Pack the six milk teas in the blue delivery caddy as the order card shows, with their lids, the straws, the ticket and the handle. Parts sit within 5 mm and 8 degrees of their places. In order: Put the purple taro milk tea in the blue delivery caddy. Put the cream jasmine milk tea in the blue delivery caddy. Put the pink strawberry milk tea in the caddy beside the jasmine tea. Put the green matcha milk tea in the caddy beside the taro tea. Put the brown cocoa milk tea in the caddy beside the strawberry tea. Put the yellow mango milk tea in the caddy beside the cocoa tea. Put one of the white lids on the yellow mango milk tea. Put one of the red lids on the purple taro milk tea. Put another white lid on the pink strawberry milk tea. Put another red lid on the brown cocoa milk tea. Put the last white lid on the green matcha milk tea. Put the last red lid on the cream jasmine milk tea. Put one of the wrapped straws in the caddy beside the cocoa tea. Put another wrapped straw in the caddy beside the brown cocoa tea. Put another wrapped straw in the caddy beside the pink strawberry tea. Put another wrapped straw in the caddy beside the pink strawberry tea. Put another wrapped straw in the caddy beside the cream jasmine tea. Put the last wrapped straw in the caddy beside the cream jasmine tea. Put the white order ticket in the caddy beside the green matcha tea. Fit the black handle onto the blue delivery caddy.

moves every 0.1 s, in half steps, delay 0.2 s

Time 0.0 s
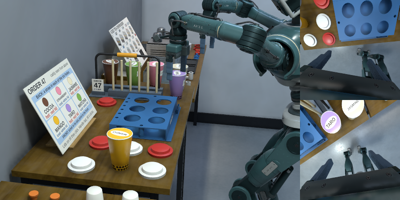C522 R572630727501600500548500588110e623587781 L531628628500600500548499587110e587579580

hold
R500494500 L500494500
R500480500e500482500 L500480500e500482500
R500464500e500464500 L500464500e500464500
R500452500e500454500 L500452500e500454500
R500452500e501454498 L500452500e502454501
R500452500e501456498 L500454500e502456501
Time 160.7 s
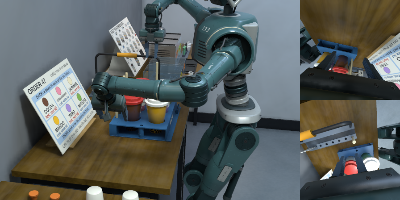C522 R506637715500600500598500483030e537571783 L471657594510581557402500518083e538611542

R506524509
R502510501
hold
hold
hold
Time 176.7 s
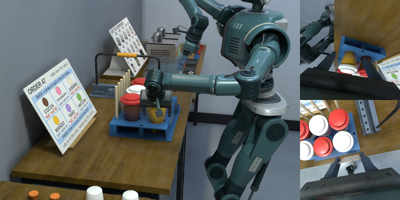C522 R538641686467594506517500599060e540558751 L511657603505582558400500509083e582611557

R500596497e475552463
R501578498e482540470
R500554500
R500528500
hold
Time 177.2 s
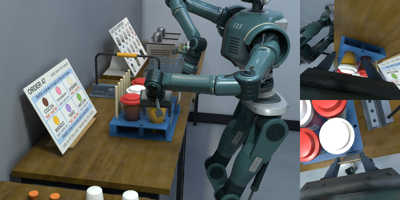C522 R538664685468595505517500599060e533571742 L511657603505582558400500509083e582611557

hold
hold
hold
hold
hold
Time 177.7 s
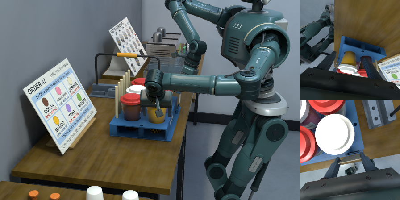C522 R538666685468595505517500599060e532573741 L511657603505582558400500509083e582611557

hold
hold
R492504504503502500500
R489510509504502498500
R490516507
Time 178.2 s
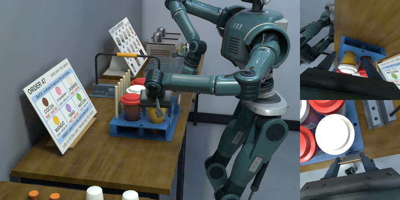C522 R538666685468595505517500599060e532573741 L511657603505582558400500509083e582611557

R496520502
R500522500
R502520501
R500520500
R500518500
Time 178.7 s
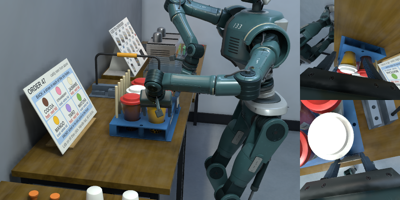C522 R536671687469595507518498598060e531576741 L511657603505582558400500509083e582611557

hold
R500502500
hold
hold
R500510500
